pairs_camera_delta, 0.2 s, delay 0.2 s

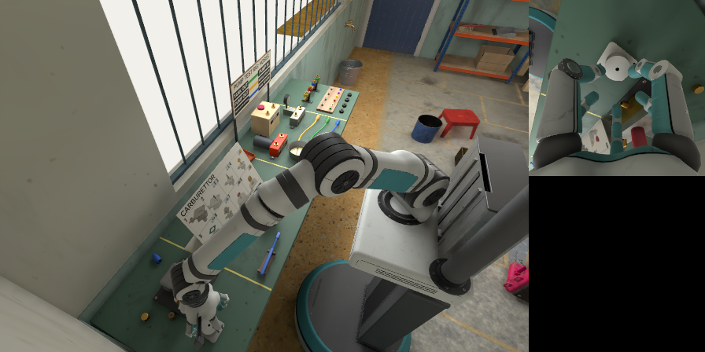R -170 408 793, 1 69 73, -71 -51 49, 65, tips 0 -40 146, 38 -12 146, 24 33 147, -24 33 146, -38 -12 146. Base. Camera 935, -1 -68 -73

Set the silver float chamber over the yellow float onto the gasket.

position x=+2 y=+42 z=+19 rotation rx=+0.5 ry=+0.6 rz=+0.1 grip=+1 thumb thumb_x=+0 thumb_y=+0 thumb_z=+1 index index_x=+0 index_y=+0 index_z=+0 middle middle_x=+0 middle_y=+0 middle_z=+0 ring ring_x=+0 ring_y=+0 ring_z=+1 little little_x=+0 little_y=+0 little_z=+0
